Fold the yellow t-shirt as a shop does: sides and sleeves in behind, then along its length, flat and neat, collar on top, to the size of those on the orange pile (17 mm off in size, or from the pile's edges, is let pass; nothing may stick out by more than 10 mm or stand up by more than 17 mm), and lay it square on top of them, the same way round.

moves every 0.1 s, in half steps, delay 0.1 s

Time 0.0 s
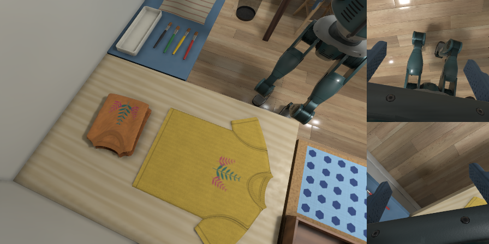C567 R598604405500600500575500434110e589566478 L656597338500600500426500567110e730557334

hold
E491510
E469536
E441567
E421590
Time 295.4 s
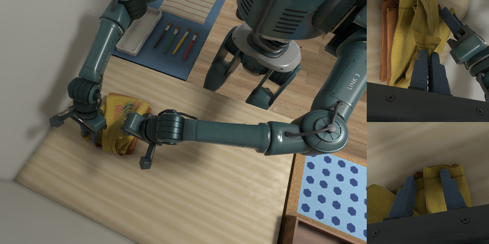C567 R423660298474591467417496556034e464594384 L460637298433571522433429521004e572592282

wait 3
R500500500497498497497
R499500501494498494494
R497500503493498493500
R499500501496500493496
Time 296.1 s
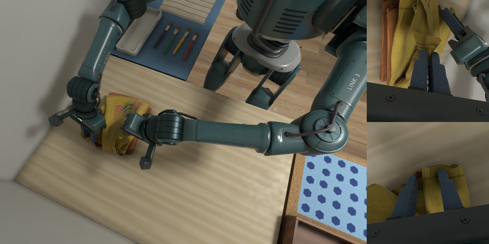C567 R423660298476591465417499555028e464594385 L460637298433571522433429521004e572592282

R497502503
R497502503499500499495
hold
R499502501500500500496
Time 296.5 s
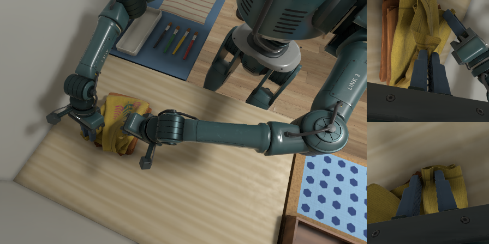C567 R422660299479591463417503555020e463594387 L460637298433571522433429521004e572592282

R496502501
R496502501500500500496
R494502503
R497502503500500500497
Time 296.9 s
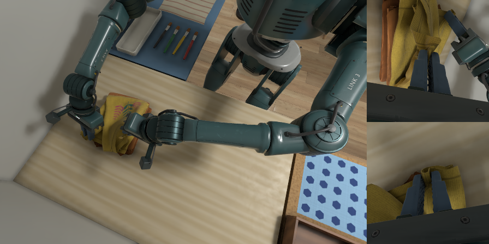C567 R422660299479590463417503555012e463595387 L460637298433571522433429521004e572592282

R496502504
R496502501500500500497
R496502501
R499502501500500500504
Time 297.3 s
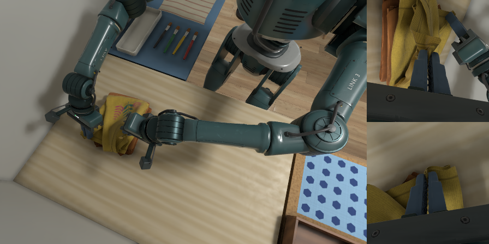C567 R421660300479590463417503555002e463595387 L460637298433571522433429521004e572592282

R499502501500500500495
hold
hold
hold
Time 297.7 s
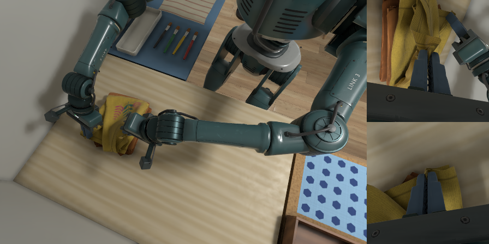C567 R421660300479590463417503555002e463595387 L460637298433571522433429521004e572592282

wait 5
R499498501
R500496500
R499490499
R501486499
R503484497
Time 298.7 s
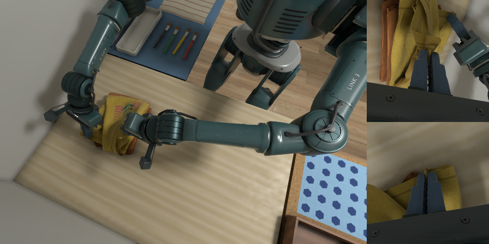C567 R420659300479590463417503555002e463594387 L460637298433571522433429521004e572592282

R504484499
R506486497
R504490499
R501494499
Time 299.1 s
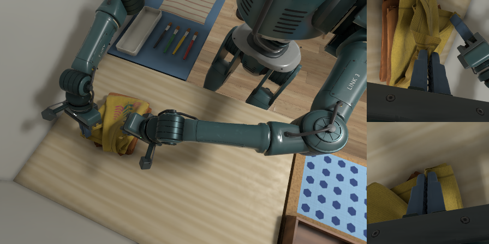C567 R421656300479590463417503555002e462592388 L460637298433571522433429521004e572592282

hold
hold
hold
R503498500499500496500
R506494497499500493500
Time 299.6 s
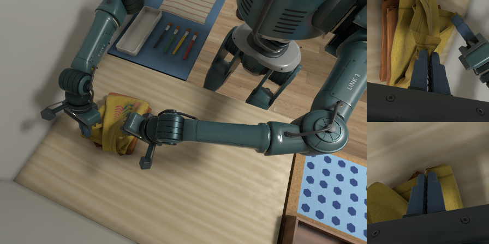C567 R421655299479590463417503555002e462592388 L460637298433571522433429521004e572592282

R508494497497498494500
R510496496497496497500
R510500496497496494500
R513502496496494493500
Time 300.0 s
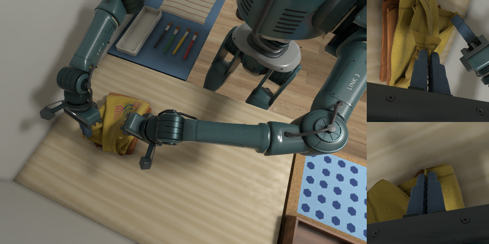C567 R423654299482590461416507554002e462592389 L460637298433571522433429521004e572592282

R513506496494494491500
R510508496494494491500
R511510494496494493500
R511512494497494494500
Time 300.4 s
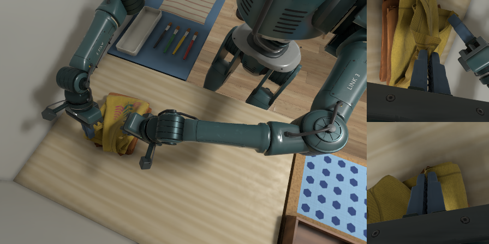C567 R425655298489590457414514550002e462594389 L460637298433571522433429521004e572592282

R511514494499494496500
R511512494499494496500
R510508496499494499500
R508506497499494499500
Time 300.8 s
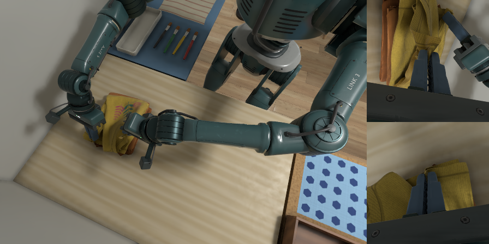C567 R428657297494589456413517546002e463596388 L460637298433571522433429521004e572592282

R508504497499494499500
R506504497
R504502499500496500500
hold
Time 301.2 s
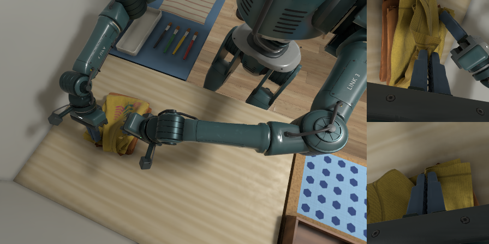C567 R429658296497589455411518543002e463596388 L460637298433571522433429521004e572592282

R500500500
hold
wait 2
R500500500501502501510
R500502500501502501515
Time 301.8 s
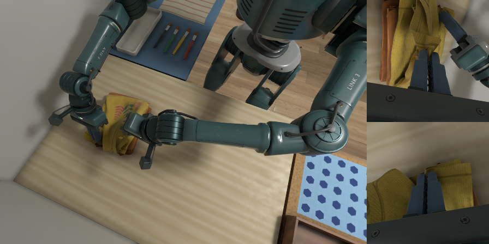C567 R429659296497589455411518542002e463597388 L460637298433571522433429521004e572592282

hold
R500500500
hold
hold
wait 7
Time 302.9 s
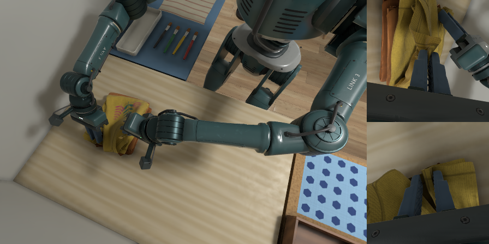C567 R430659296496589455411517542017e463596388 L460637298433571522433429521004e572592282

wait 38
R500500500500500500503
R500498500
R499496501
R499492501
R499488501
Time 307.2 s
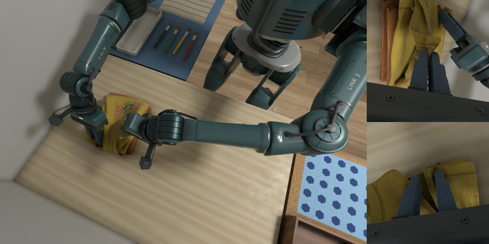C567 R429658296496589455411517542020e463596388 L460637298433571522433429521004e572592282

R499480504492496497500
R500476506486492494505
R503476500480486491500
R509474492477482489507
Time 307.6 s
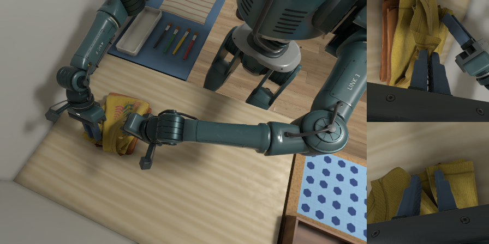C567 R429654297499587451410521539020e461596392 L460637298433571522433429521004e572592282

R513478487476482487500
R514484483475484489500
R514492483475486489500
R513496482477488489504
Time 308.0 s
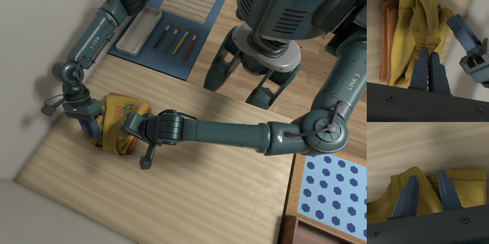C567 R431650295512578439409533524027e461599394 L460637298433571522433429521004e572592282

R513500485486492491500
R511502489490494496500
hold
hold
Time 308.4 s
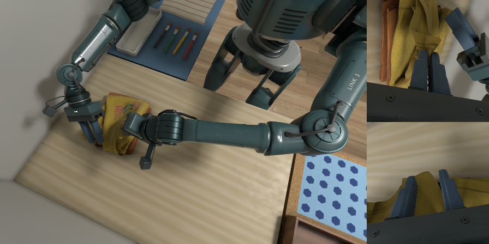C567 R434649291522567429410542512031e463603393 L460637298433571522433429521004e572592282

hold
R503506497499500499500
R507514493
R509522492
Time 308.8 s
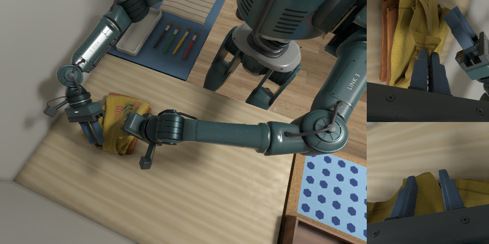C567 R435650291523566429410542511031e463603393 L460637298433571522433429521004e572592282

R509524492
R506524494
R504522496
R504518499
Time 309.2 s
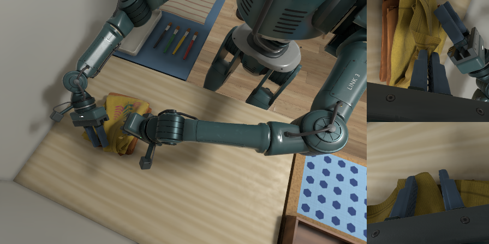C567 R436655289523566429410542511031e465606391 L460637298433571522433429521004e572592282

R503512500
R500506500
hold
R500502500
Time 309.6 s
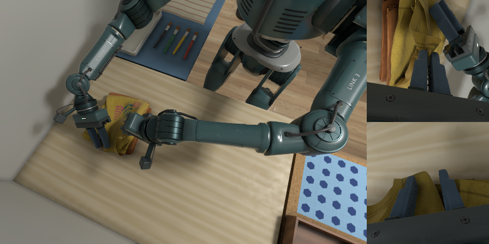C567 R437658289523566429410542511031e466607390 L460637298433571522433429521004e572592282

R500500500500498500495
R500500500
hold
hold
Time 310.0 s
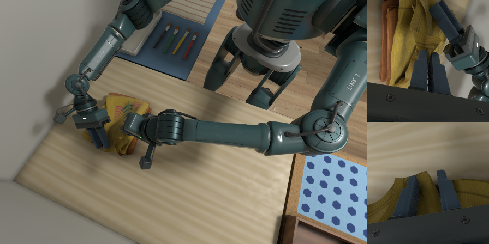C567 R437658289523566429410542510026e466607389 L460637298433571522433429521004e572592282

R500500500500500500494
hold
hold
hold
R500500500500500500494
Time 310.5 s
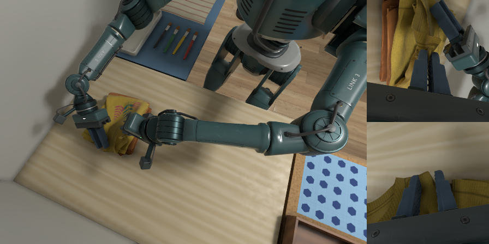C567 R437658289523566429410542510020e466607389 L460637298433571522433429521004e572592282

hold
hold
hold
R500500500500500500495
hold
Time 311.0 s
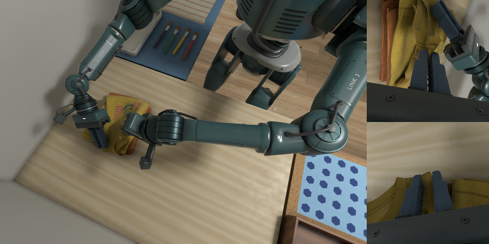C567 R437658289523566429410542510014e466607389 L460637298433571522433429521004e572592282

R500500500500500500497
hold
R500500500500500500505
hold
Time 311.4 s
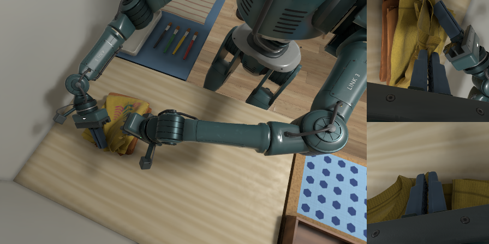C567 R437658289523566429410543510004e466607389 L460637298433571522433429521004e572592282

hold
hold
R500500500500500500497
hold
hold
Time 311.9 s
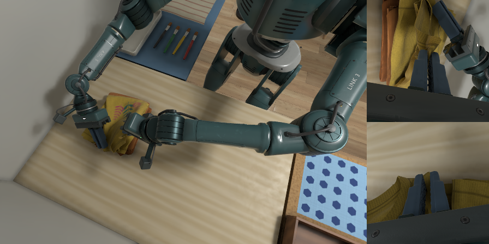C567 R437658289523566429410543510009e466607389 L460637298433571522433429521004e572592282

hold
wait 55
R500496500
R500492503
R499486504
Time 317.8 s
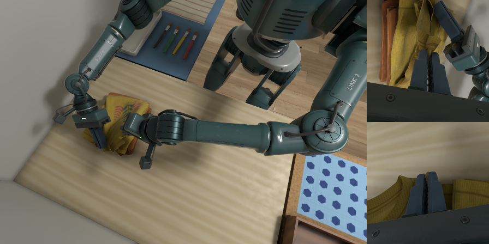C567 R437657289524566429410543510004e466607389 L460637298433571522433429521004e572592282

R497484506
R500480506
R500480506
R497482506
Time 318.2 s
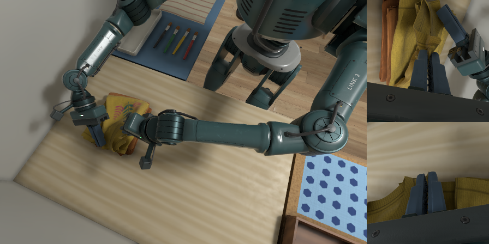C567 R436653290523566429410543510003e464606392 L460637298433571522433429521004e572592282

R497488503
R499494501
hold
hold
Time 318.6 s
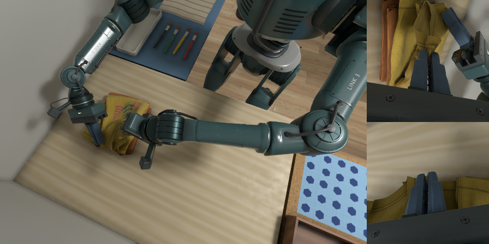C567 R436651291523566429410542510003e463604393 L460637298433571522433429521004e572592282

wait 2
R500494503500502500500
R497490506500506500500 L500500500501500501500
R494484511500508500500 L499502501500500503500
R493480513500510500500 L499502501500500503500
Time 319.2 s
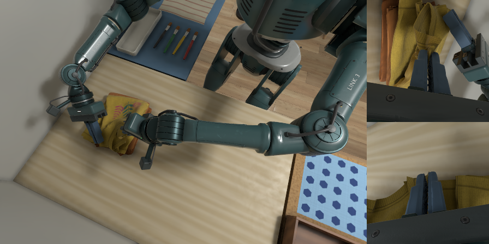C567 R436650292521566428410542512003e462604395 L460637298432570522433429521004e572592282

R491478514500510500500 L499504501501500504500
R493480516500510500500 L499502501501500504500
R493484516500510500500 L499504501501500504500
R490488518500510500500 L497504500
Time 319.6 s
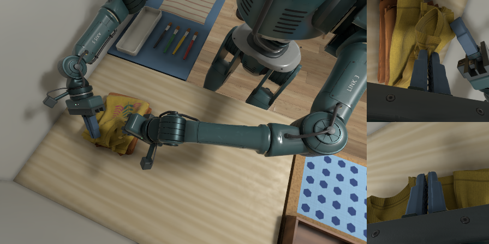C567 R434646295517566427411542518003e459602401 L460638298430568522435427520004e573593282

R489490517500508500500 L497504500500500503500
R489492517501506501500 L496502501501500504500
R487492518500506503500 L496504501501500504500
R486492520500508503500 L497504500501500504500
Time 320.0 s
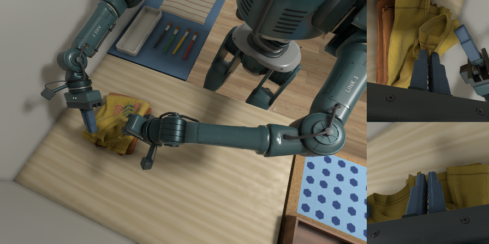C567 R432643299511567426412541524003e458601407 L459638299428566523437425520004e573595282

R487492521501508501500 L496504501
R486492520501508501500 L496506501500500503500
R484494521500508503500 L496506501501500504500
R483496523501506504500 L496506501501500504500
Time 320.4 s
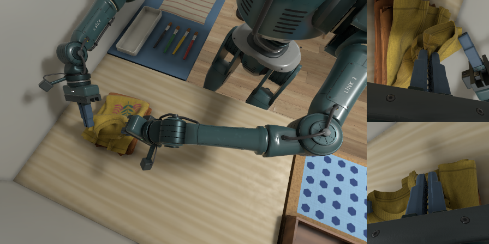C567 R428642303506567426413540530003e456599412 L458639299427564523439423519004e573596282

R484498521501506501500 L494504500
R486498517501506501500 L496502501500500503500
R489500511 L497502500
R493498507500502503500 L499502499501500501500
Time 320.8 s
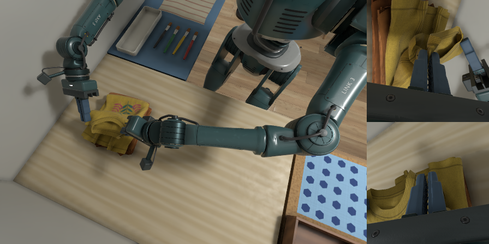C567 R425641307501568427414538534003e456598416 L457640299425562523441422519004e573598283

hold
hold
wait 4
R500496503 L500496503
R499490504 L499492504
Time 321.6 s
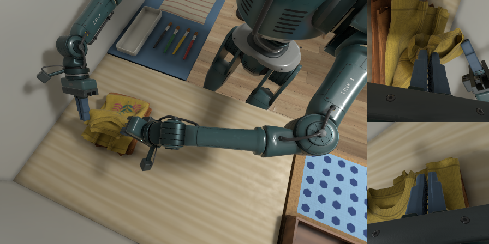C567 R425641308500568426414537534003e456598417 L457640299425562524441421519004e573598283

R499484507500502500500 L500488506
R499480507 L500486508
R500478508500502500500 L503484508
R497478508 L501482510
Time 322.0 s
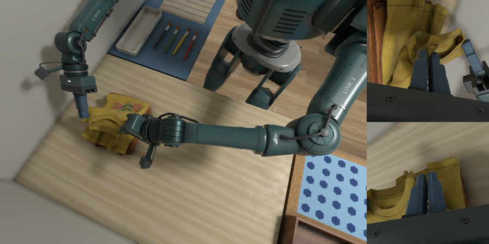C567 R425638309499568426414537535003e455597418 L457638300425562524441421519004e573597283

R499478510501502499500 L500482508
R500478508 L500484508
R499478507 L501484510
R499478507500502500500 L500482508
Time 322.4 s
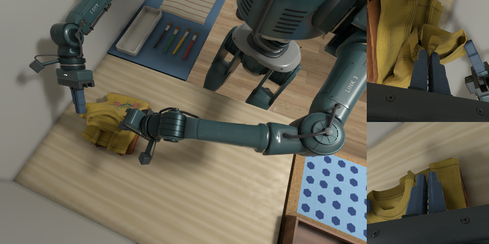C567 R424633311499568427415538536003e455594420 L457634302425562524441421519004e573595282

R499480507 L500484508
R499484507 L501488507
R499488504 L501492504
R500492503 L500494503
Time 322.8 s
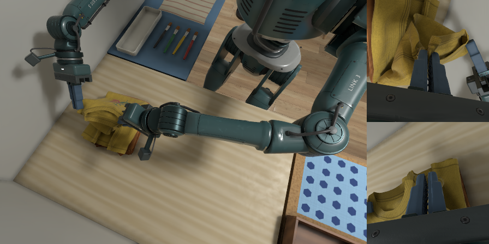C567 R424629313498568427415538537003e454593422 L457631304425562524441421519004e573592282

hold
hold
hold
hold
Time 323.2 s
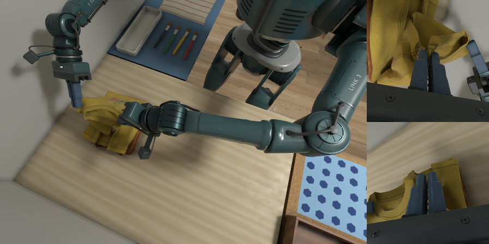C567 R424628313498568427415538537003e454592422 L457630304425562524441421519004e573592282

R500500500
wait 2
R499504496 L499504496
R496508490 L497508489
R493516484 L494514483500500503500
R493520482 L492518480
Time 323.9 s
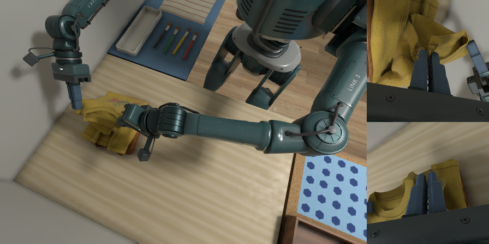C567 R423629312498568427415538537003e454593421 L457632303425562524441421519004e573593282

R494522480499502501500 L492520480
R493520482 L490520482
R492522483 L492522483
R493524484 L494522483501500501500
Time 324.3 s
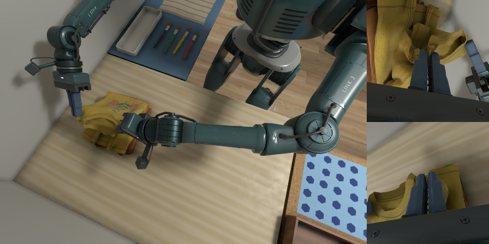C567 R422634308497568426415537537003e455595417 L455636299424561524442421519004e572596283

R494524486 L493522484500500503500
R494524489 L494524486
R494524489499500499500 L494522489
R496526490 L496524487501500501500
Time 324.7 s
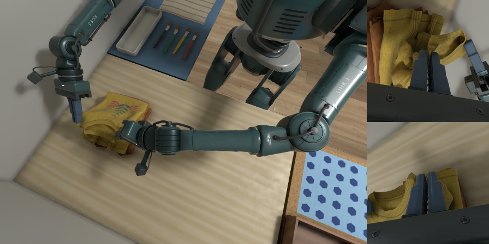C567 R421639305498568426415538537003e456597413 L454641295424560524443420519004e570600285

R496526490500500497500 L494524489
R496526490500500497500 L496524490500500503500
R496526490497500497500 L497524492
R496528493 L497526492500498503500
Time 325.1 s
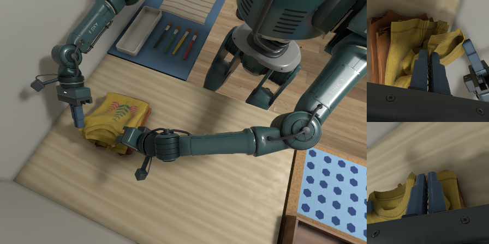C567 R420645302499567426416540537003e457600409 L453646293423559524444419518004e569604288

R499528493499500499500 L496526493
R499528493500500497500 L496526493501500501500
R499526496 L497522494
R497522497 L499522496
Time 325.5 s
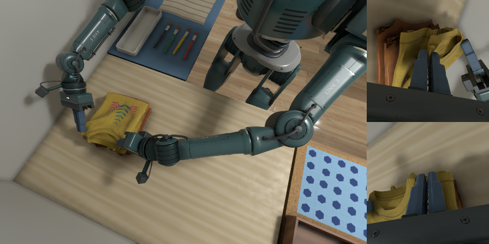C567 R419651301500566425417542537003e459603405 L452652292422558524445418517004e568607291

R499514499499500499500 L499514499500500503500
R499510499 L501510499
hold
R500502500
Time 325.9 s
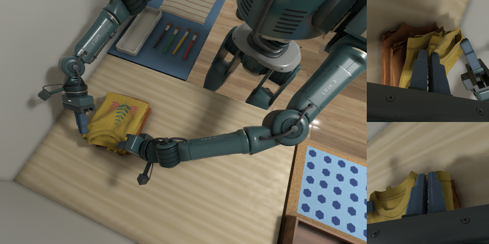C567 R419654300501566425417543536003e460605404 L452654291421557524446418517004e567609292

hold
hold
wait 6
R499508501 L499506499
R499514501 L499512499500500497500
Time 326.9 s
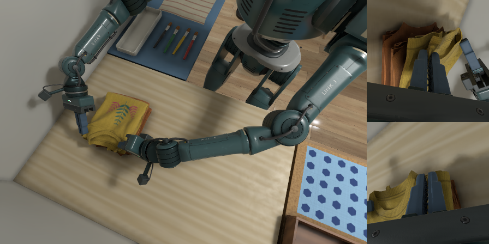C567 R419654301501566425417542536003e460605404 L452654291421557524446418517004e567609292

R500512500 L500510500
hold
hold
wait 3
R500500500500500500512 L500500500500500500510
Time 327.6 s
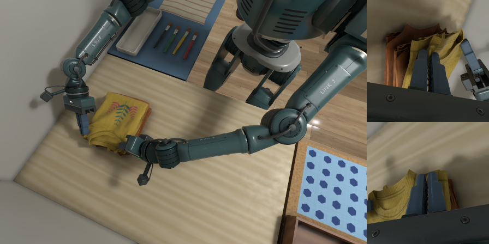C567 R419656301501566425417542536003e460606403 L452656291422558524445418517004e567610293

hold
hold
hold
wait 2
R490496504501500501500 L508500497
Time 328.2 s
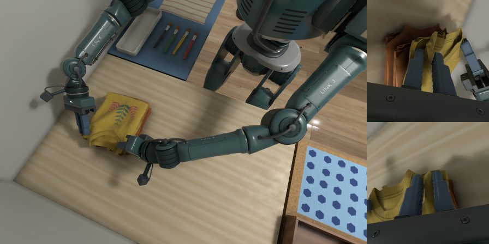C567 R419656301501566425417542536015e460606403 L452656291422558524445418517014e567610293

R483492508503498503504 L520498494
R483482511504496507500 L530494490500500503500
R486474511506494509504 L535488490501502501504
R489464514507492510500 L535484493
